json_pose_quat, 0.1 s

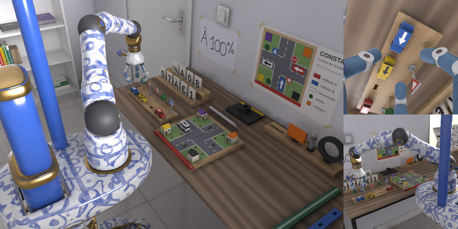R 400 451 102, 0 0 -100, 100 -3 0, 59, tips 0 -37 147, 32 19 147, -32 19 146. Base. Camera -178 -778 827, 44 69 -57, 84 -54 0
{"arm": {"position": [0.400, 0.451, 0.102], "rotation": [0.002, 0.719, 0.695, -0.002], "gripper": 0.059, "thumb": [0.000, -0.037, 0.147], "index": [0.032, 0.019, 0.147], "middle": [-0.032, 0.019, 0.146]}, "base": [0.000, 0.000, 0.000]}

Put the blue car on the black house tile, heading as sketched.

{"arm": {"position": [0.399, 0.467, 0.080], "rotation": [-0.001, 0.697, 0.717, 0.002], "thumb": [0.000, -0.038, 0.147], "middle": [-0.032, 0.019, 0.147]}}
